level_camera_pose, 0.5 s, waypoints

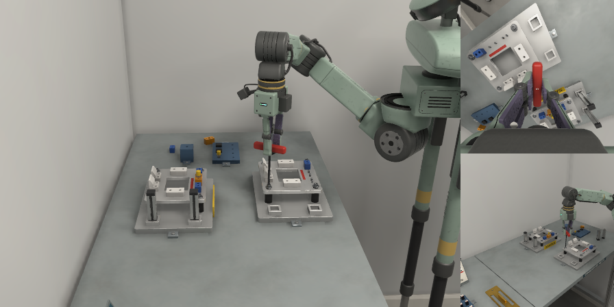R 93 500 1176, 0 100 0, -47 0 -88, 14. Base. Camera 669, 0 40 92, 100 1 0
R523625544500600500453500412014 B500500500

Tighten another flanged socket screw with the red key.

R523625544500600500404500471000
